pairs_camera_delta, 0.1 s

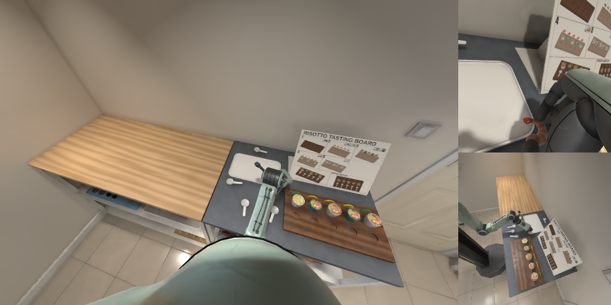R 246 170 840, -10 56 82, 87 -35 34, 19, tips 23 30 129, 23 81 131, 8 54 76, -13 50 68. Base. Camera 787, 0 -68 -73

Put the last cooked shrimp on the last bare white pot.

position x=+39 y=+20 z=-31 rotation rx=+0.0 ry=+2.1 rz=+1.5 grip=-15 thumb thumb_x=+0 thumb_y=+5 thumb_z=-2 index index_x=+1 index_y=-7 index_z=-2 middle middle_x=+0 middle_y=+0 middle_z=+0 ring ring_x=+0 ring_y=+1 ring_z=-1 | base forward=+0 left=+0 turn_left=+0.0
